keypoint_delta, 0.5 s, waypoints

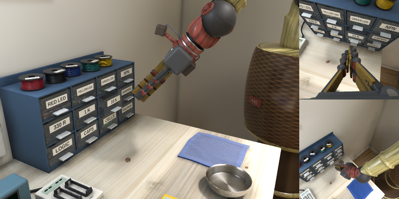R -20 251 697, -65 74 19, 20 -8 98, 0. Camera 404, 0 36 93, 100 -1 0

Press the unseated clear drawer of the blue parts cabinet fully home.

R499520494477474512485477520
